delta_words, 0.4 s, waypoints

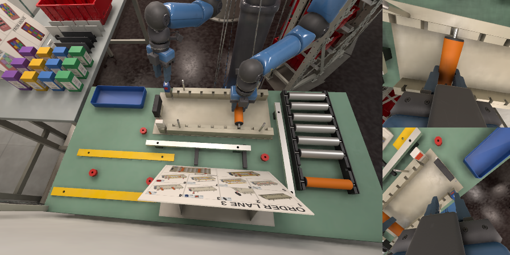R -150 544 499, -12 98 -17, -81 0 58, 40. L 166 664 411, 0 100 0, -100 0 8, 35. Base. Camera 730, -6 90 43, 100 6 0

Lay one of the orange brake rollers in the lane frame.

R right 0 L right 1 down 23 away 1 tipnear 1 close 10 B500500500
